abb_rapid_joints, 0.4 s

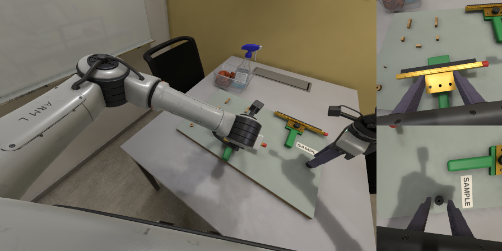R joints 82 74 -91 99 -93 82 -20, 432 -423 66, 0 0 -100, 71 -70 0, 40. L joints 89 -2 -105 97 -130 72 89, 477 -123 83, 55 -18 -82, -34 -94 -2, 69. Torso joints 309. Base. Camera 146 12 523, 63 10 -77, 16 -99 0
T_ROB_R: MoveAbsJ [82.4,73.6,-91.4,98.9,-93.5,81.7,-19.9], vmax, fine, tool0;
T_ROB_R: g_MoveTo 40.0;
T_ROB_L: MoveAbsJ [89.0,-1.7,-105.2,96.5,-129.7,72.4,89.1], vmax, fine, tool0;
T_ROB_L: g_MoveTo 68.9;
Set_torso [309.3];
Set_base [0.0,0.0,0.0];

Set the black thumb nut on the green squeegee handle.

T_ROB_R: MoveAbsJ [79.2,73.4,-92.5,98.0,-95.0,77.5,-20.1], vmax, fine, tool0;
T_ROB_L: MoveAbsJ [86.3,-5.4,-105.1,81.4,-128.1,65.6,79.9], vmax, fine, tool0;
T_ROB_L: g_MoveTo 58.9;
Set_base [-0.1,0.0,0.0];
